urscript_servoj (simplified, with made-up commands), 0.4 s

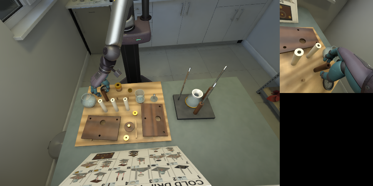R joints -21 41 -32 110 -40 16 95, 532 -128 99, 0 0 -100, 51 -86 0, 34, tips 15 22 125, 24 71 125, 6 72 125, -10 40 66, -21 39 60. Torso joints 763. Base. Camera 955 91 662, -58 -2 -82, 4 100 -5
servoj([-0.3579, 0.7243, -0.5645, 1.9169, -0.6900, 0.2833, 1.6599])
rq_move(164)
set_thumb([0.015, 0.022, 0.125])
set_index([0.024, 0.071, 0.125])
set_middle([0.006, 0.072, 0.125])
set_ring([-0.010, 0.040, 0.066])
set_little([-0.021, 0.039, 0.060])
set_torso([0.763])
set_base([0.000, 0.000, 0.0000])

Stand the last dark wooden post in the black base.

rq_move(204)
set_thumb([0.016, 0.033, 0.125])
set_index([0.021, 0.067, 0.126])
set_middle([0.004, 0.066, 0.126])
set_little([-0.021, 0.039, 0.059])
